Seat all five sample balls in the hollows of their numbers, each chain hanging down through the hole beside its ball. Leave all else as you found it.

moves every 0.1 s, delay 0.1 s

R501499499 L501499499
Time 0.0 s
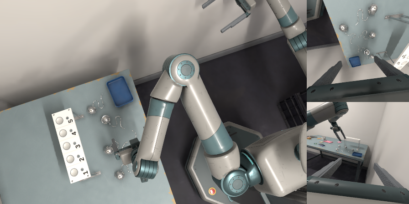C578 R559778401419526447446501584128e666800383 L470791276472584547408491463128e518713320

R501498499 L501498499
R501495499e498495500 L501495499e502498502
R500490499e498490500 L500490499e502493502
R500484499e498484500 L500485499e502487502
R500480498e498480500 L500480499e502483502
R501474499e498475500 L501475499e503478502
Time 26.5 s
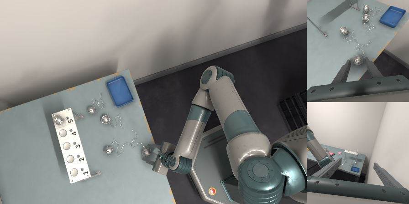C578 R559705401419526447446501584128e666728383 L487831260451585519535500594057e554750320

Le499498501
hold
hold
L500499499500500500478
hold
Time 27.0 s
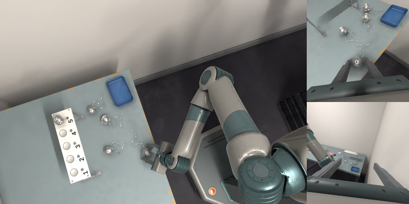C578 R559705401419526447446501584128e666728383 L486832260451585518535500594052e554749320

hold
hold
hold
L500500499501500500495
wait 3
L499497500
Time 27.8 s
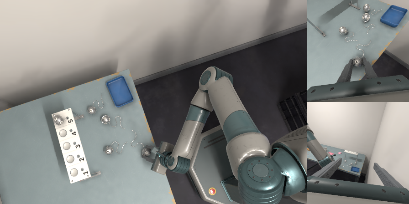C578 R559705401419526447446501584128e666728383 L486832260451585519535499594038e554750320

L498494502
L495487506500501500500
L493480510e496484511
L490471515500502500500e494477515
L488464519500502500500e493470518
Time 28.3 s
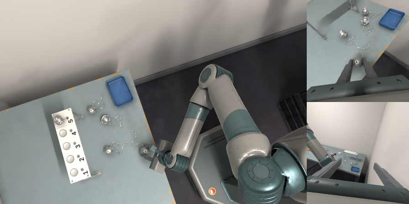C578 R559705401419526447446501584128e666728383 L484826263451585519536500593039e553746323

L485456523500502500500e492463521
L483451526500502500500e491457522
L483450526500503500500e491455522
L484452524500503500500e492456520
L486458521500503500500e493460516
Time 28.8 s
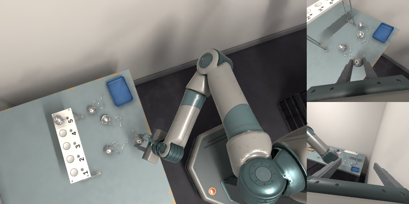C578 R559705401419526447446501584128e666728383 L477807274452585521540500592038e549729331

L488463517500503500500
L490470513500503500500
L492476509500503500500
L494481506501504500500
L494484504501504500500
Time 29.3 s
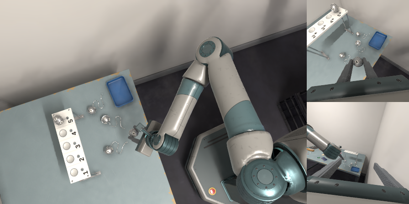C578 R559705401419526447446501584128e666728383 L473795279453585523544500590038e547719335

L493484503500505500500
L492483502500505500500
L488480501500505500500e483485501
L483475500500506500500
L476469500501506500500
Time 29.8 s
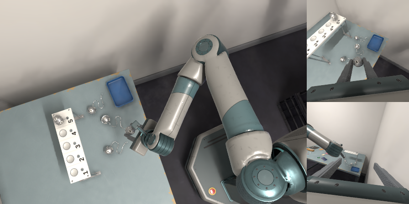C578 R559705401419526447446501584128e666728383 L469787281454585526550500587038e541715335

L471464499500507500500
L465458500501508500500
L460453500500509500500e460470493
L457449499501509501500e457465491
L455447499501509501500e458463489
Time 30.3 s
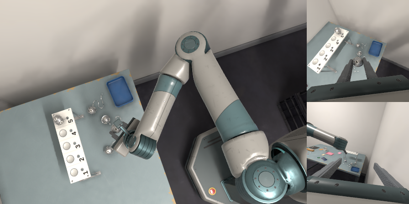C578 R559705401419526447446501584128e666728383 L454770281458585532560500580038e524704332

L454447499501510501500e460463488
L452448499500510501500
L450450498500510501500
L449453497501509501500
L447459496501508501500
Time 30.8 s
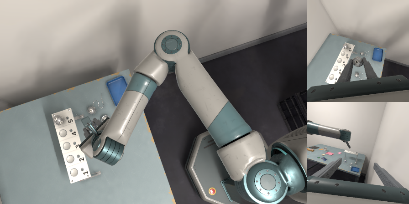C578 R559705401419526447446501584128e666728383 L434749281463585537571500571038e507690324

L446465495501507501500
Re498499500 L448473493500506501500e466483474
L452479493500505502500
L460487493501503502500
L467493494501502502500
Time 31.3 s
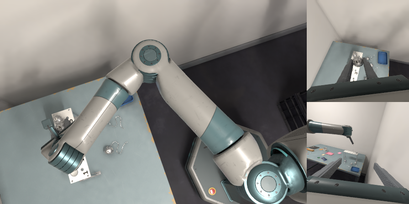C578 R558705401419526447446501584128e667728383 L413739278466585541577500564038e492683313

L477498496
L485502497
L493504498
L498505499500500500500
L501504499
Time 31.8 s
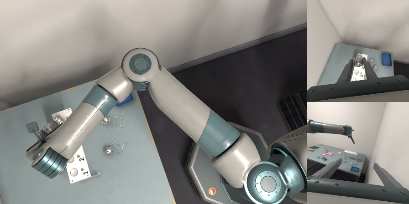C578 R558705401419526447446501584128e666728383 L406740277465584542577500564038e488684309

L502504499
L502503499
hold
hold
hold
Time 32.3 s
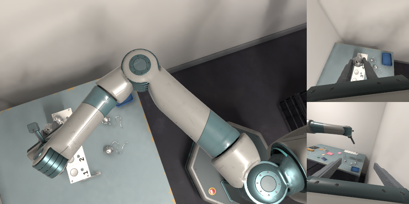C578 R558705401419526447446501584128e666728383 L406741277466584542577500564038e488685309

hold
hold
hold
L503498500
hold
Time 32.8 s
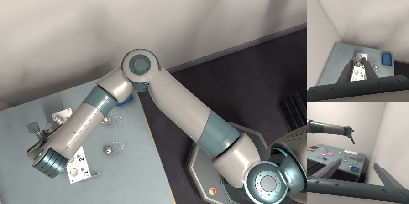C578 R558705401419526447446501584128e666728383 L406741277466584542577500564038e488685309

hold
hold
hold
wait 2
L504499498
L506499497
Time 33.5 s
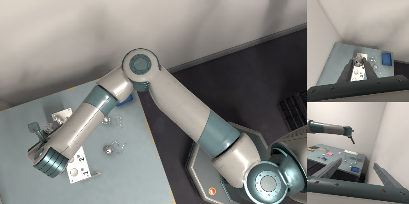C578 R558705401419526447446501584128e666728383 L406741277466584542577500564038e488685309

L507500497
L506501497
L506501497
L506502497
L505502498
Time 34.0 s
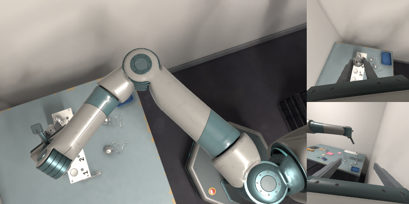C578 R558705401419526447446501584128e666728383 L408742276466584542577500564038e488685310

L503503498
L502503499
L501504499
L501504499
L501505500
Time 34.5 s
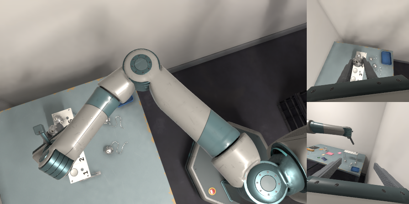C578 R558705401419526447446501584128e666728383 L409744276466584542577500563038e488687310

L501503502
L500502504
L498500500e499499499
L498500495e496498496
L502499491
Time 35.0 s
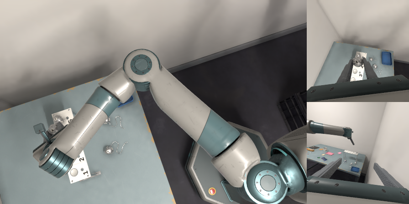C578 R558705401419526447446501584128e666728383 L408746276466584542577500563038e488687310

L507499493
L509499499
L508499505
L502499508
L497499506
